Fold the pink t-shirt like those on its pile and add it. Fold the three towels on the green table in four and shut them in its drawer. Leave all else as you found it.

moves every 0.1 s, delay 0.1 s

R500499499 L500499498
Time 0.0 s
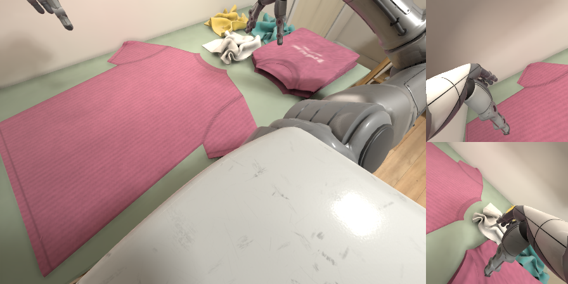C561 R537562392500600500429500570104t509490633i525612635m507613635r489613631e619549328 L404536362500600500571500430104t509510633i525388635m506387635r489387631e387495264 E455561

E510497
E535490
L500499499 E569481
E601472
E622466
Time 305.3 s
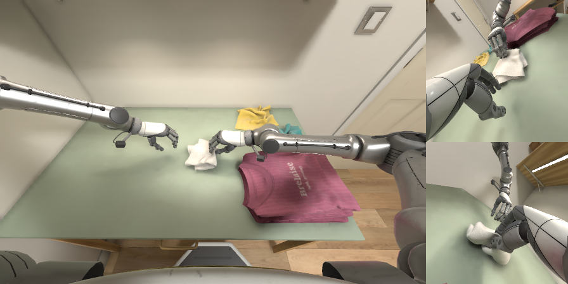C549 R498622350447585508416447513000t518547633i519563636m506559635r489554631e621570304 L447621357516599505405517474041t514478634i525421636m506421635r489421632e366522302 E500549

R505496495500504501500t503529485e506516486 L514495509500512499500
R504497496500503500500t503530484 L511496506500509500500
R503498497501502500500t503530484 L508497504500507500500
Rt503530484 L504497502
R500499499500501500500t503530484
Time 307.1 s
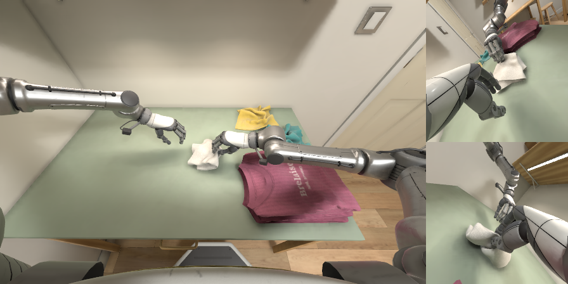C549 R500621348448584511417446518000t518547633i519563636m506559635r489554631e623577299 L453618361517599501402517491040t514478634i525421635m506421635r489421632e366531305 E500549

Rt503530484 Le491529493
Rt503530484 Le491531492
Rt503530484 Le492533491
Rt503530484 L501499499t500498500i500501500m500502500r500503499e495531493
Rt503530484 L503500499500497500500t500499500i500499500m500501500e498521496
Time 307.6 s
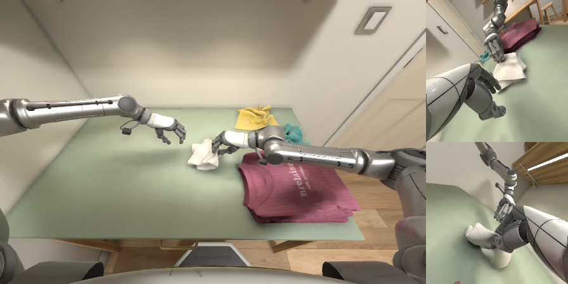C549 R500621348448584511417446518000t518547633i519563636m506559635r489554631e623577299 L453618361517599501402517491040t514477634i525421635m506422635r489422632e362546301 E500549

Rt503530484 L506500500500494501500t501490498i500505499m500503499e500509499
Rt503530484 L510500500500490501500t500498500i500501500m500502500r500501500
Rt503530484 L513500500500488502500t500499500i500500501m500501500
Rt503530484 L514500500500486502500t500490498i499504499m500504499
Rt503530484 L515501500499485502500t500501500i500501500m500501500
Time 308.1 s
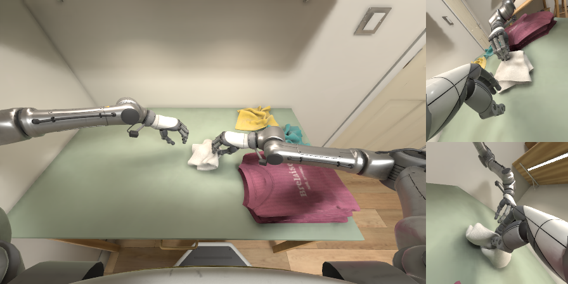C549 R500622348448584511417446518000t518547633i519563636m506559635r489554631e623578299 L457620362514599503405514473032t515472634i525423635m506425635r489424631e362547301 E500549

Rt503530484 L516501500499484501500t500498500i500502500m500501500
Rt503530484 L516502500500484501500t499506501m500499501
Rt503530484 L516503499500485502500
Rt503530484 L515503500500485502500m500499500
Rt503530484 L515503500500484502500
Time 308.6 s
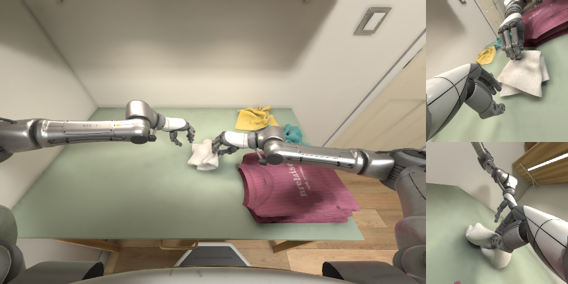C549 R500622348448584511417446518000t518547633i519563636m506559635r489554631e623578299 L464621363510599504414510450032t515473634i525425635m506425635r489424631e364554303 E500549

Rt503530484 L515504500500484502500
Rt503530484 L515505500500485502500
Rt503530484 L515506501500485502500e516522510
Rt503530484 L516509501499485503500e520521513
Rt503530484 L516512501497486503500
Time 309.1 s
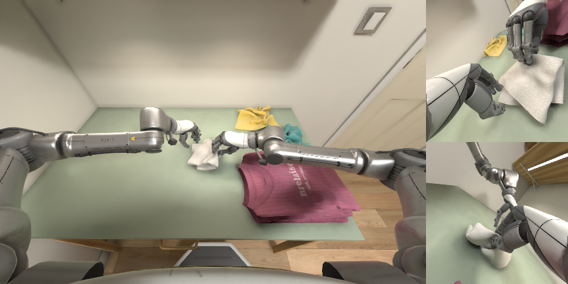C548 R500621348448584511417446518000t518547633i519563636m506559635r489554631e623578299 L473624364504600504433506426032t515473634i525425635m506425635r489424631e372569307 E500549

Rt503530484 L511514500497489503500
Rt503530484 L506515500497493503500
Rt503530484 L503513499
Rt503530484 L501509499499498501500
Rt503530484 L500505498i500499500
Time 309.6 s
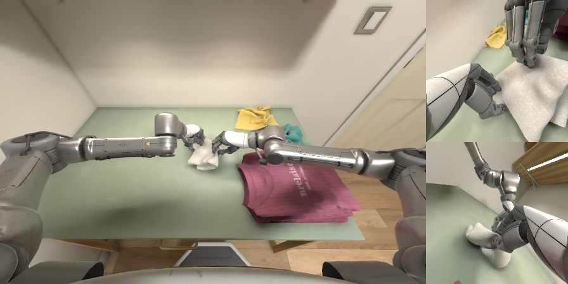C548 R500621348448584511417446518000t518547633i519563636m506559635r489554631e623578299 L476630364501600500443501418032t515473634i525426635m506425635r489424631e378575310 E500549

Rt503530484
Rt503530484
Rt503530484 Li501498501
Rt503530484 Lt500499500i501499501m500501500r500501500
Rt503530484 Lt501496500i500503500m500504500r500504500
Rt503530484 Li500504500
Rt503530484 Lm500504500r500504500
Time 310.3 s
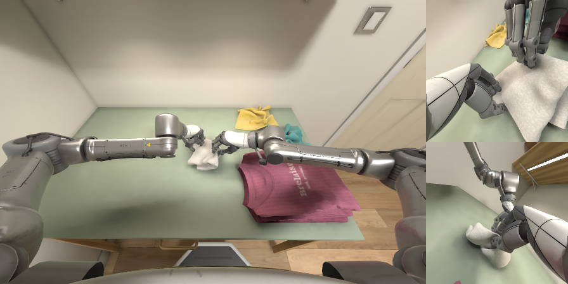C548 R500621349448584511417446518000t518547633i519563636m506559635r489554631e623578299 L476631364501600501443501418027t515470634i525427635m506427635r489427631e378575310 E500549

Rt503530484 Lt500497500m500505500r500504500
Rt503530484 L499503498i500499500r500504500
Rt503530484 Lt500497500m500505500r500504500
Rt503530484 Lt500497500m500505499r500504500
Rt503530484 Lm500506500r500504500
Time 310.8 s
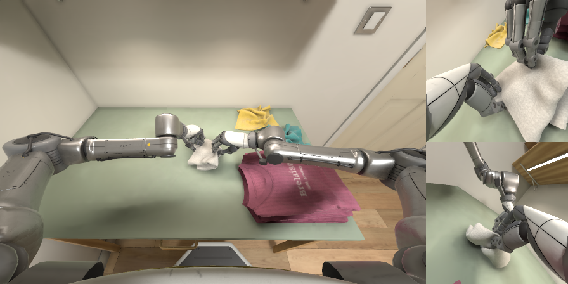C548 R500621348447584511417446518000t518547633i519563636m506559635r489554631e623578299 L476631364501600501443501418022t516467634i524427635m506431636r489433631e378575310 E500549

Rt503530484 Lt500497501i500498501m500506500r500504500
Rt503530484 Lt500497501m500505500r500504500
Rt503530484 Lt501496500m500507499r500504500
Rt503530484 Lt501494499m500507499r500504500
Rt503530484 Lt501494499m500507499r500505500
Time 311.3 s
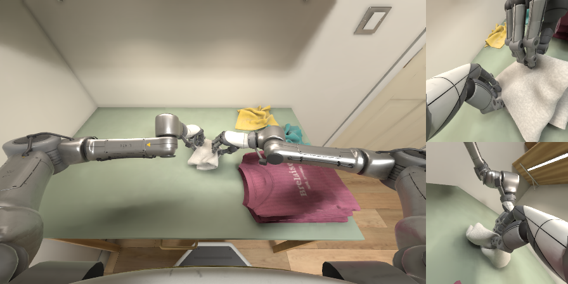C548 R500621349448584511417446518000t518547633i519563636m506559635r489554631e623578299 L476630364501600501443501418014t516462634i524427635m507438636r489439631e378575310 E500549

Rt503530484 Lt501495500m500504499r500505500
Rt503530484 Lm500502499r500505500
Rt503530484 Lt501496500r500505500
Rt503530484 Lt501495500r500505500
Rt503530484 Lt501495500
